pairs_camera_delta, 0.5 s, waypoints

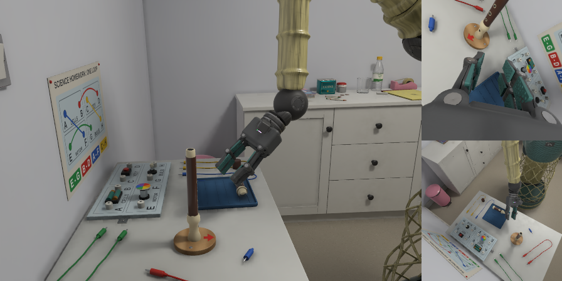R 51 77 887, -67 74 -11, -66 -52 53, 40. Camera 465, -3 -95 -30

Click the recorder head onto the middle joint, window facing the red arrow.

position x=+15 y=-23 z=+71 rotation rx=+17.0 ry=-13.7 rz=-25.1 grip=-3
